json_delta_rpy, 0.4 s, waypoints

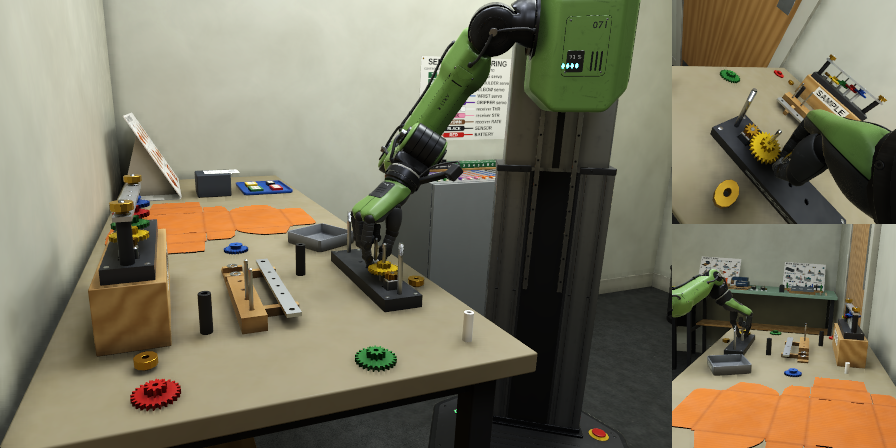R 405 -341 45, 5 -4 -100, 78 -63 6, 0, tips 15 36 124, 16 59 125, 7 45 63, -10 43 56. Base. Camera 1201 -189 312, -93 -26 -24, -27 96 0

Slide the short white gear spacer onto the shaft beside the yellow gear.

{"arm": {"position": {"x": 0.0, "y": -0.3, "z": 0.1}, "grip": 0.03, "thumb": {"thumb_x": 0.0, "thumb_y": -2.5, "thumb_z": 0.1}, "index": {"index_x": 0.0, "index_y": 2.8, "index_z": 0.2}, "middle": {"middle_x": 0.0, "middle_y": 0.1, "middle_z": 0.0}, "ring": {"ring_x": 0.0, "ring_y": -0.4, "ring_z": 0.3}}, "base": {"forward": -0.4, "left": 0.0, "turn_left": 0.0}}
